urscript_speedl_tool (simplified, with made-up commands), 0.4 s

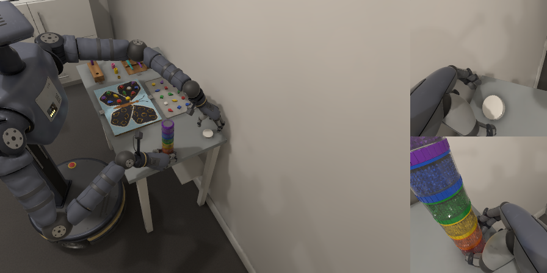R -56 999 654, 23 65 73, 95 0 -30, 40, tips 15 17 124, 24 73 125, 6 70 126, -10 43 56, -22 42 51. L 128 961 787, -1 100 0, -98 -1 18, 76, tips 15 -1 124, 24 -92 125, 7 -92 125, -10 -41 66, -21 -39 59. Base. Camera 1021, 9 79 60, 99 -11 0

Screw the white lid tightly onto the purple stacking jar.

right: speedl(in_tool([-0.002, 0.000, -0.002, -0.13, 0.00, 0.11]), a=5)
right: rq_move(188)
right: set_thumb([0.000, 0.000, 0.000])
right: set_index([0.000, 0.000, 0.000])
right: set_middle([0.000, 0.000, 0.000])
right: set_ring([0.000, 0.000, 0.000])
right: set_little([0.000, 0.000, 0.000])
left: speedl(in_tool([-0.004, -0.003, 0.022, 0.00, 0.00, 0.00]), a=5)
left: rq_move(53)
left: set_thumb([0.000, 0.000, 0.000])
left: set_index([0.000, 0.000, 0.000])
left: set_middle([0.000, 0.000, 0.000])
left: set_ring([0.000, 0.000, 0.000])
left: set_little([0.000, 0.000, 0.000])
set_base([0.000, 0.000, 0.000])
